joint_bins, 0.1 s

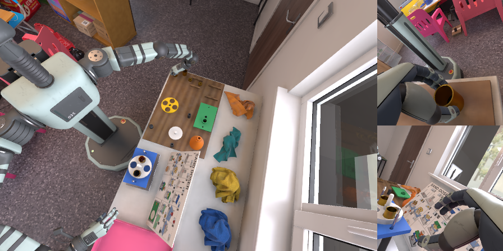R joints 106 54 38 71 -38 -61 -52, 534 -237 1006, -15 64 -75, 48 71 51, 50, tips 13 8 105, 20 71 105, 5 71 105, -8 34 55. L joints 85 63 -15 39 -32 -84 -154, 190 637 782, -20 11 -97, 51 86 0, 33, tips 12 -15 105, 20 -61 105, 6 -61 105, -8 -34 55. Torso joints 728. Base. Camera 677 -5 1829, -14 33 -93, 79 60 10

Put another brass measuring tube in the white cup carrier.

128 128 128 128 128 128 128 157 128 128 128 128 128 128 128 128 128 128 128 128 128 128 128 128 128 128 128 52 128 131 127 128 129 128 128 126 128 128 128 128 128 128 128 128
